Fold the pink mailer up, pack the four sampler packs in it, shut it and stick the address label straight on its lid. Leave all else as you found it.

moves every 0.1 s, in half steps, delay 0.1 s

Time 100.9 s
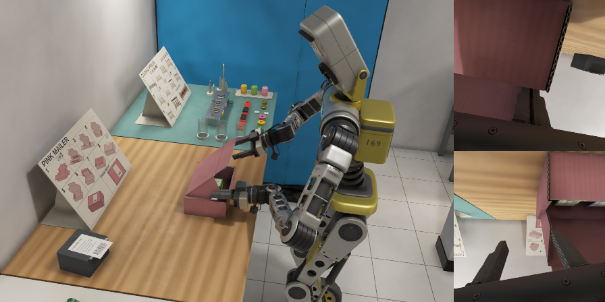C532 R514741642414550511503525403068e588730702 L495751581402512515485500401002e560728503

R470422528540458448500
R461412523542452448500
R458412508541448451500
R461418489539448455500e413388473
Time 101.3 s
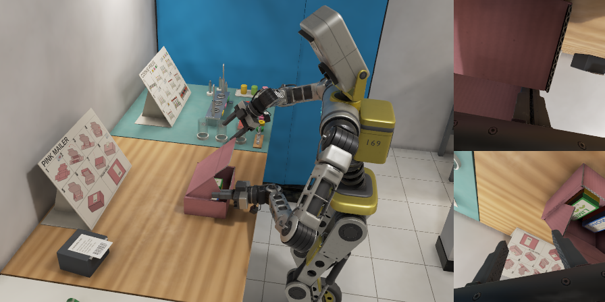C532 R507723648436576506545545423068e571711706 L495751581402512515485499401002e560728503

R465442453532452463500e417378460
R473470412523460473500e424398437
R478492385516464481500
R481500374514466487500
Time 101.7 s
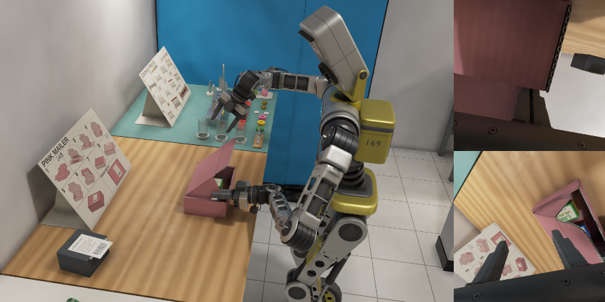C532 R500712635455589506578543454068e553688697 L495751581402512515485499401002e560728503

R482504372513468488500
R482504372513468488500
R485504389512474490500
R489504420508480493500
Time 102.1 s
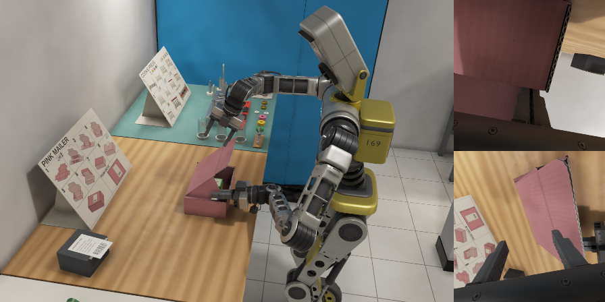C532 R496713607463593505590538479068e542683672 L495751581402512515485499401002e560728503

R506514454503488495500
R529532479500496496500
R539546490497500496500
R533548497497500496500
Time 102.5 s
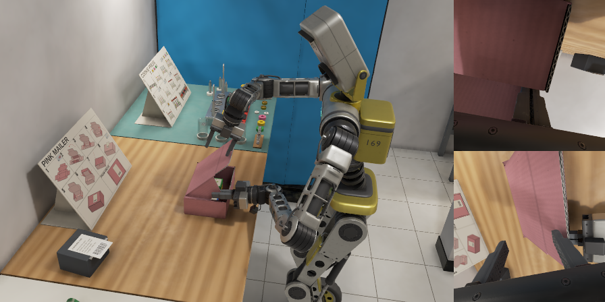C532 R499718598466594505593534486068e540683661 L495751581402512515485500401002e560728503

R521554497498500495500
R512562499499500493500
R497560501499500493500
R487556504499500493500e503518499
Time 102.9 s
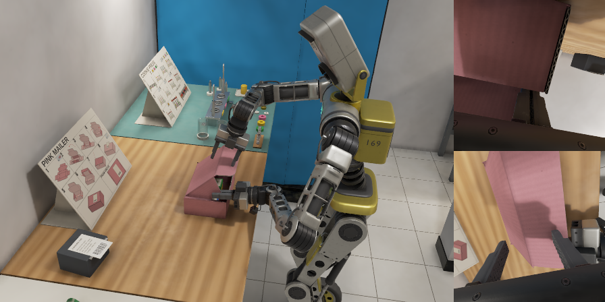C532 R504729597470595504594530486068e541689663 L495752581402512515485499401002e560728503

R478546504500500496500
R470536505499502497500
R468528506499502497500
R470518505499500497500
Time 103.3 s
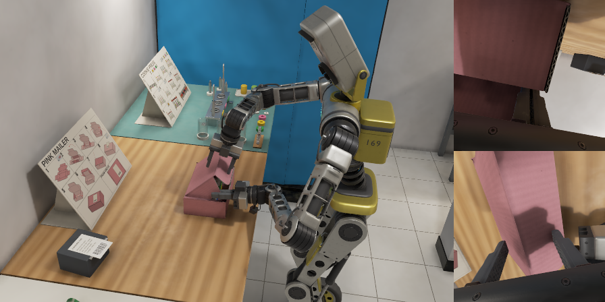C532 R499737598475597504596525485069e542692662 L495752581402513515485499401002e560728503

R478510504
hold
hold
R495500502499500502474
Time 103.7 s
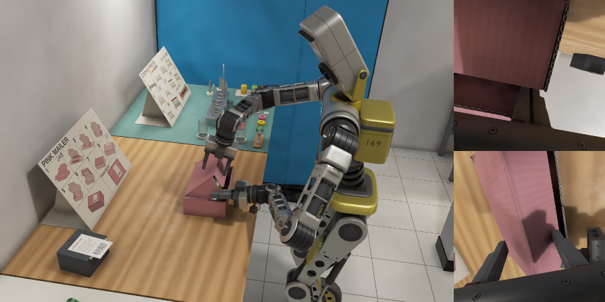C532 R496739599477597503596524486069e542693661 L495751581402513514485499401002e560728503

R499504502500500504500
R501504503502498510500
R504506502
hold
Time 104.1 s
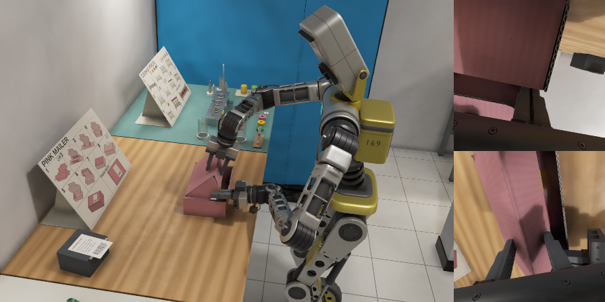C532 R497739598473596503595527488044e542693661 L495751581402512515485499401002e560728503

R499504502
hold
L502500501500502500522
hold
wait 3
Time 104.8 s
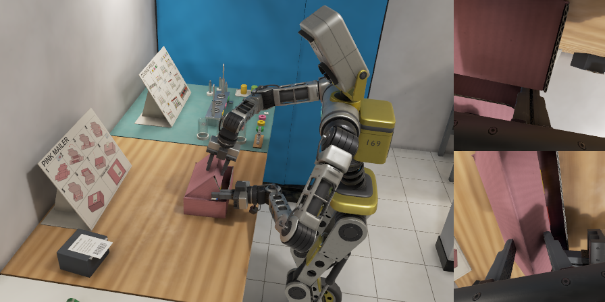C532 R497740598473596503595527488044e542694662 L495751581402512515485499401002e560728503

hold
L501500498
L513498497
L529496492499500497500
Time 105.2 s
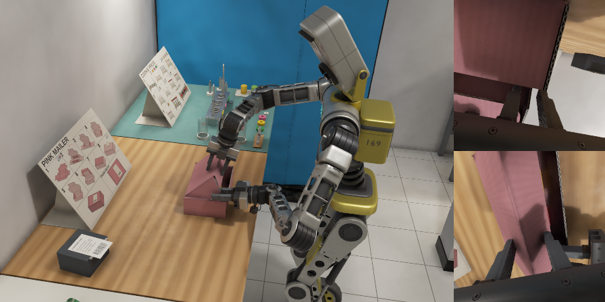C532 R497740598473596503595527488044e542694662 L495751581402512515484499401024e560728503

R499506502500500504500 L542492479494500495500
R504510502500500509500 L545490460485502490500
R506518501503500517500 L525486430472504479500
R511526501503502524500 L494484405462506474500
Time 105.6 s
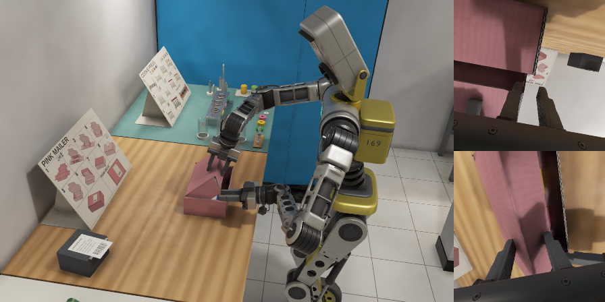C532 R497740598470595503594530488044e542694663 L504750576403517515483494402024e563725497

R511530501505502530500 L467484402454512481500
R511532501505500530500 L445486409449518490500
R511532501503500529500 L429490419448524501500
R509530500504500527500 L418492427447530507500
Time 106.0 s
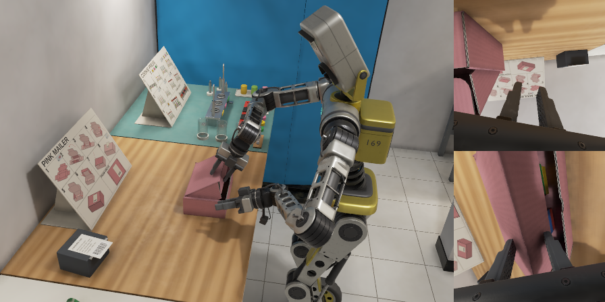C532 R500746598451587506586549489044e543698665 L498746556408535515472465410024e565702482

R504522500503500520500 L415492430448532509500
R502514501501500512500 L421494435453530509500
L451496459470518505500
L484498487490506502500
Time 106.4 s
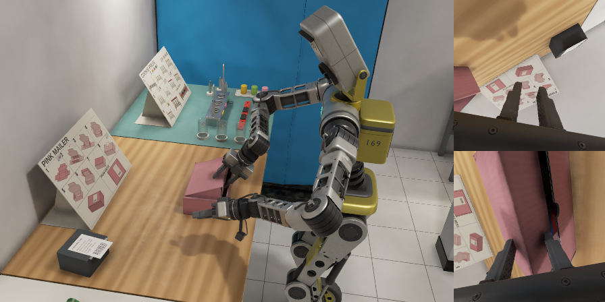C532 R502750598438578508578562490044e544701665 L480745540410537522458433438024e568689478

R499502502500500500500 L500502500
hold
R499504502501500498511 L496502495497502501500
R506506501499500484500 L464498473479514505500
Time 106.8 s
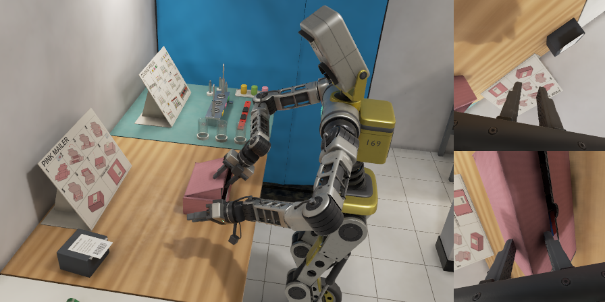C532 R502750598438578508577563490044e545701665 L478745539410537522457430442024e568688478

R513508500496500469500 L432496445460526509500
R514510498494500459500 L416494431450530510500
R514514498495500453500 L416494431448532509500
R513516497492500449500 L418494431450532510500
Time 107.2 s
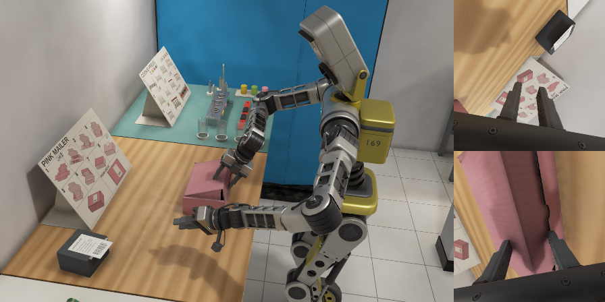C532 R504752598454589506588546489056e545701665 L466744529412538527454417469024e567688478

R511518496492500449500 L424496434453530509500
R508518497493500456500 L440498449461522507500
R505518498495500466500 L460498464473514504500
R505520498497500479500 L483502480487508503500
